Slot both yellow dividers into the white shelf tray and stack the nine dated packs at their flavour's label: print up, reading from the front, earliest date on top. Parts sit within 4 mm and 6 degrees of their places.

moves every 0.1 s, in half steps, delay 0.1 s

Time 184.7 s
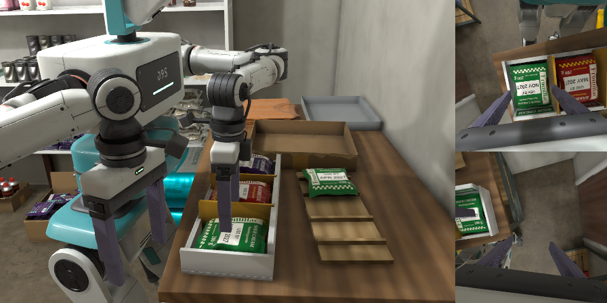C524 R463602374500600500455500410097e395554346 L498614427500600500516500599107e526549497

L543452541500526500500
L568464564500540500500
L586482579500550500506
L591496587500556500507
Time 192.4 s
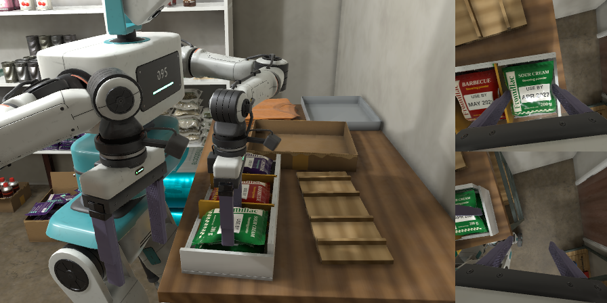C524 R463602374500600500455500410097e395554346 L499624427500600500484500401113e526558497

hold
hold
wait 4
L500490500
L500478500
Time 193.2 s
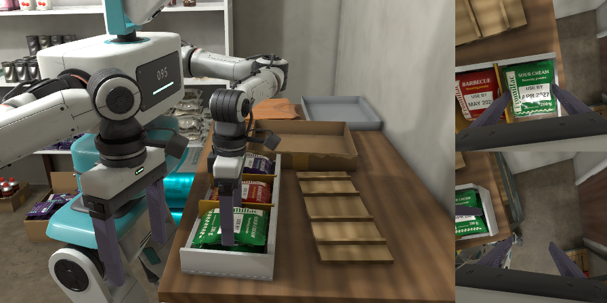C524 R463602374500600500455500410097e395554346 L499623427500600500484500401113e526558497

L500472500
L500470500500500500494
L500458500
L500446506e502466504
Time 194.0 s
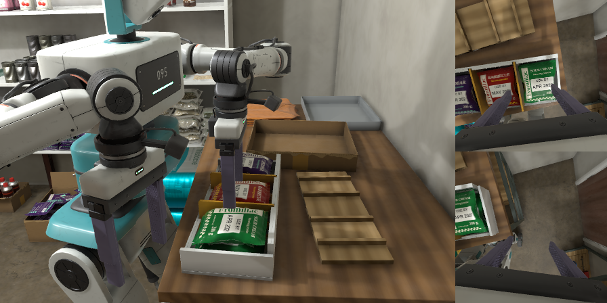C524 R463602374500600500455500410097e395554346 L501606440501600499484499401107e531550509

L518512633
L520518635e520514631
L520520635e508510636
L520520635
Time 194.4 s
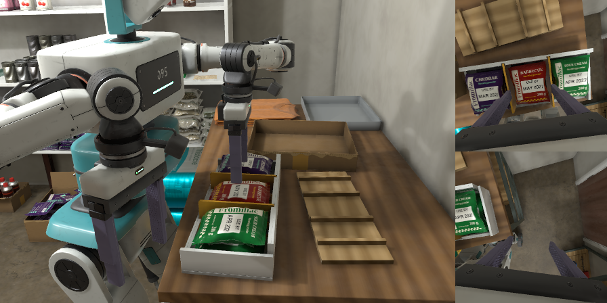C524 R463602374500600500455500410097e395554346 L505609469501600499484499401107e535553538

L518520631
L516518621
L513516594
L510510564
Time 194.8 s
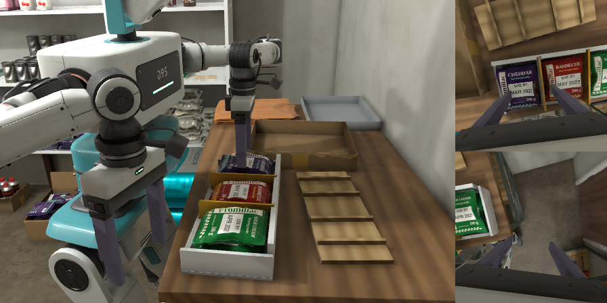C524 R463602375500600500455500410097e395554346 L509613494500600499484499401107e528556566

L505506532
L502502510
hold
hold
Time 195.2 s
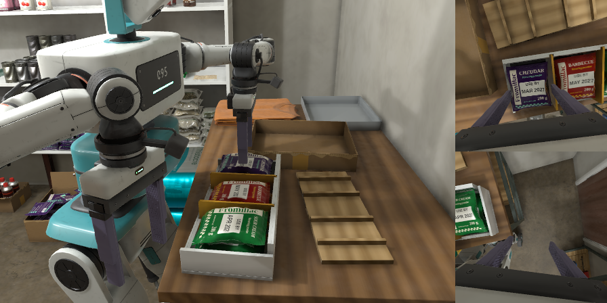C524 R463602374500600500455500410097e395554346 L509613498500600500484500401107e526556571

L498516506502500500509
L496532510502502500500
L496540506
L498540502
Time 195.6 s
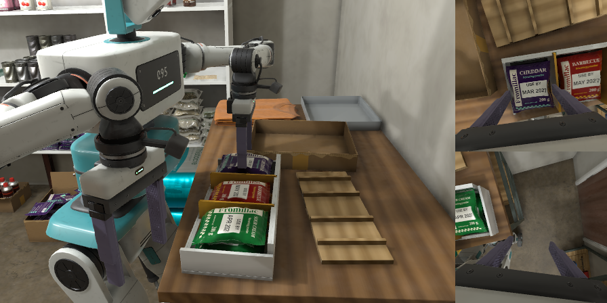C524 R463602374500600500455500410097e395554346 L509619499500600501483501401116e525559572

L500536500
L500532500
L500520500
hold
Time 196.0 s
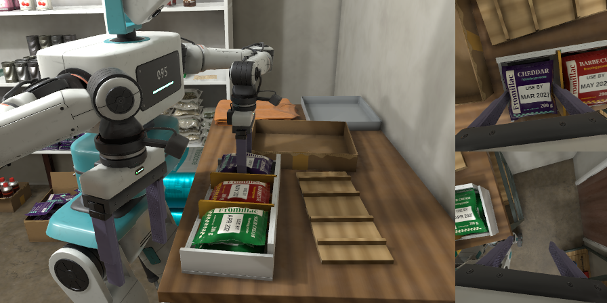C524 R463602374500600500455500410097e395554346 L509625499500600501483501401116e525563572

hold
L500498500500500500476
hold
hold
hold
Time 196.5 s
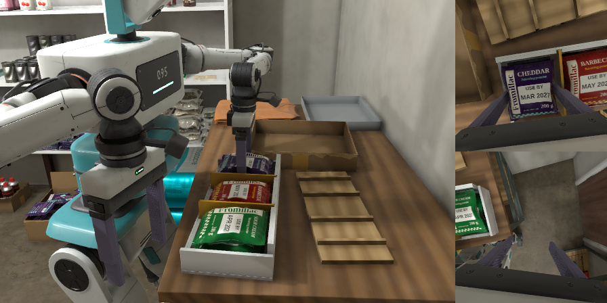C524 R463602374500600500455500410097e395554346 L509625499500600501483501401097e525563572

hold
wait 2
L500500500500500500496
hold
hold
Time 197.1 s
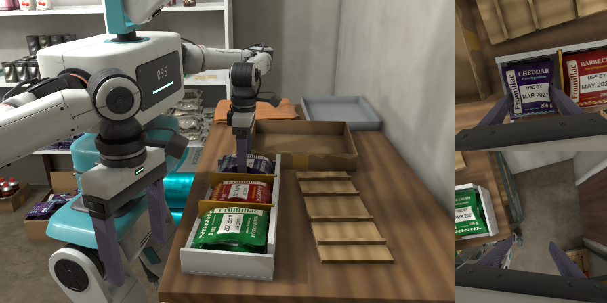C524 R463602374500600500455500410097e395554346 L509625499500600500483500401094e525563572

hold
L500486500
L502474500
L504470496
L504472492
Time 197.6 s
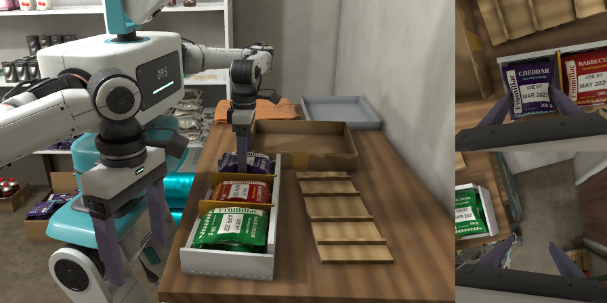C524 R463602374500600500455500410097e395554346 L509622499500600501483501401093e525561572

L502482492
hold
L502498500
hold
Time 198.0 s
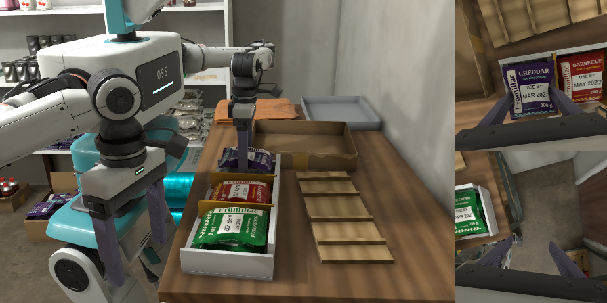C524 R463602374500600500455500410097e395554346 L509619498500600501483501401093e526560571

hold
hold
L500510500500498500494
L498522500
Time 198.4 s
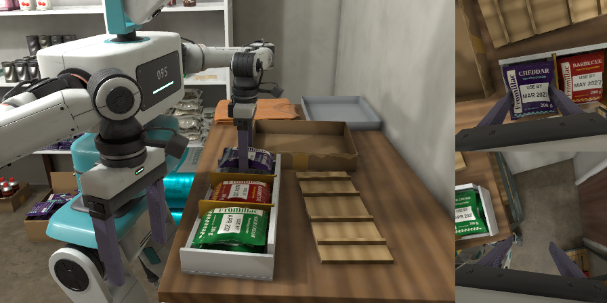C524 R463602374500600500455500410097e395554346 L510620498500600501484501401093e526560571

L498526500e498508506
L498526500498500500520e496504506
L500516500
hold
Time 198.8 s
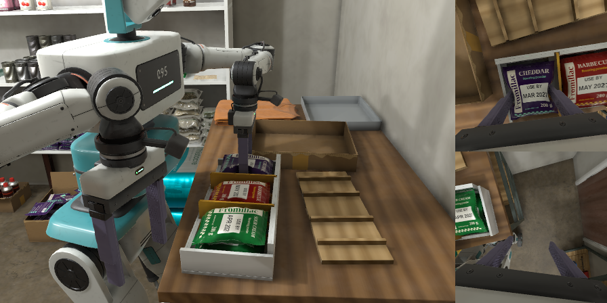C524 R462602374500600500455500410097e395554346 L509625498500600500484500401091e525562572

hold
hold
hold
hold
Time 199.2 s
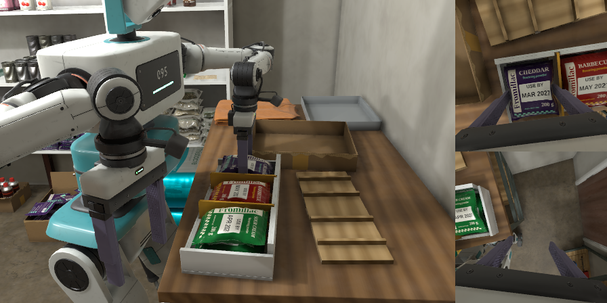C524 R463602374500600500455500410097e395554346 L509625498500600500484500401113e525562572

hold
hold
hold
hold
